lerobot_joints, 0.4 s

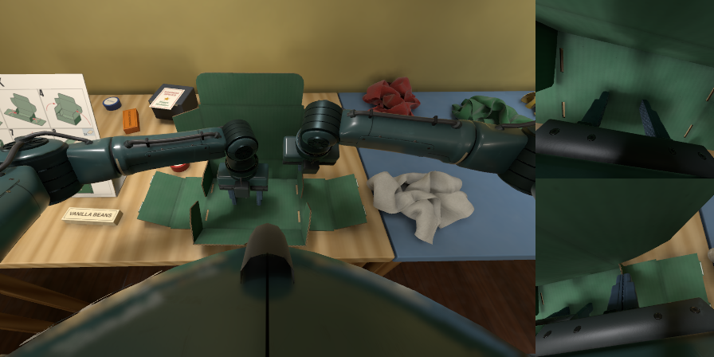R joints 72 31 -88 106 52 -82 78, 485 -88 89, 38 0 -92, -2 -100 -1, 0. L joints 67 22 -89 92 68 -83 69, 434 54 15, 1 0 -100, -4 -100 0, 53. Torso joints 466. Base. Head 0 52. Camera 101 0 527, 62 0 -79, 0 -100 0
{"right_j1.pos": 72.4, "right_j2.pos": 31.2, "right_j3.pos": -87.8, "right_j4.pos": 106.2, "right_j5.pos": 51.9, "right_j6.pos": -82.2, "right_j7.pos": 78.3, "right_grip.pos": 0, "left_j1.pos": 66.8, "left_j2.pos": 22.4, "left_j3.pos": -89.1, "left_j4.pos": 92.3, "left_j5.pos": 67.8, "left_j6.pos": -82.9, "left_j7.pos": 69.1, "left_grip.pos": 48, "t1.pos": 466.1, "forward.pos": 0.0, "left.pos": 0.0, "turn_left.pos": 0.0, "pan.pos": -0.1, "tilt.pos": 52.0}

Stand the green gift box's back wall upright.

{"right_j1.pos": 71.9, "right_j2.pos": 31.1, "right_j3.pos": -88.2, "right_j4.pos": 105.5, "right_j5.pos": 51.8, "right_j6.pos": -81.7, "right_j7.pos": 78.0, "right_grip.pos": 5, "left_j1.pos": 67.5, "left_j2.pos": 31.5, "left_j3.pos": -89.1, "left_j4.pos": 102.3, "left_j5.pos": 65.9, "left_j6.pos": -82.9, "left_j7.pos": 70.6, "left_grip.pos": 27, "t1.pos": 465.1, "forward.pos": 0.1, "left.pos": 0.1, "turn_left.pos": 0.0, "pan.pos": 0.0, "tilt.pos": 51.9}
